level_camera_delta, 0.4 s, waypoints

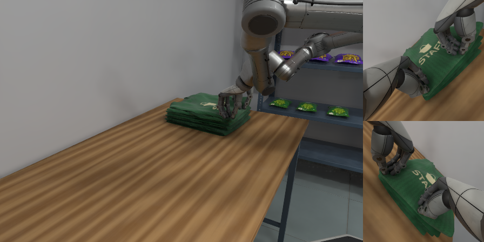R 275 392 1206, 0 100 0, -96 0 28, 3, tips 17 41 135, 25 59 135, 7 60 135, -11 61 131. L 201 390 1082, 0 100 0, 70 0 -72, 3, tips 17 -41 135, 24 -60 136, 6 -60 136, -11 -61 132. Base. Camera 475, 0 36 93, 100 0 0

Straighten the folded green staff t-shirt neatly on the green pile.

R500494500500500501501t500500500i499501500m500500500r500500500 L500496500500500500499t500499499i500499499m500500499r500499500
